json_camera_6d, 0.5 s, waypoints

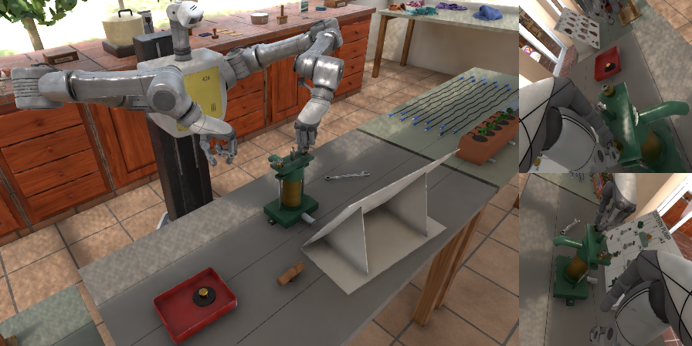R -102 -34 935, 2 82 57, 98 -12 13, 11, tips 15 31 134, 16 70 135, 7 47 80, -11 43 71. L 137 -77 1056, 4 83 56, 55 -49 68, 1, tips 17 -38 134, 18 -62 136, 7 -49 68, -11 -46 60. Base. Camera 765, -3 -82 -57
{"right": {"position": [-0.102, -0.034, 0.935], "rotation": [-0.176, -0.556, 0.813, 0.984, -0.120, 0.131], "gripper": 0.011, "thumb": [0.015, 0.031, 0.134], "index": [0.016, 0.070, 0.135], "middle": [0.007, 0.047, 0.080], "ring": [-0.011, 0.043, 0.071]}, "left": {"position": [0.137, -0.077, 1.056], "rotation": [-0.834, -0.282, 0.474, 0.550, -0.489, 0.677], "gripper": 0.001, "thumb": [0.017, -0.038, 0.134], "index": [0.018, -0.062, 0.136], "middle": [0.007, -0.049, 0.068], "ring": [-0.011, -0.046, 0.060]}, "base": [0.000, 0.000, 0.000]}

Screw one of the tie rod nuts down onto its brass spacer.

{"right": {"position": [-0.104, -0.034, 0.934], "rotation": [-0.176, -0.557, 0.812, 0.984, -0.120, 0.130], "gripper": 0.011, "thumb": [0.015, 0.030, 0.134], "index": [0.017, 0.070, 0.136], "middle": [0.006, 0.047, 0.080], "ring": [-0.011, 0.044, 0.071]}, "left": {"position": [0.138, -0.077, 1.056], "rotation": [0.041, -0.573, 0.819, 0.999, 0.000, -0.051], "gripper": 0.000, "thumb": [0.017, -0.051, 0.130], "index": [0.020, -0.047, 0.131], "middle": [0.007, -0.048, 0.068], "ring": [-0.011, -0.046, 0.061]}, "base": [0.000, 0.000, 0.001]}
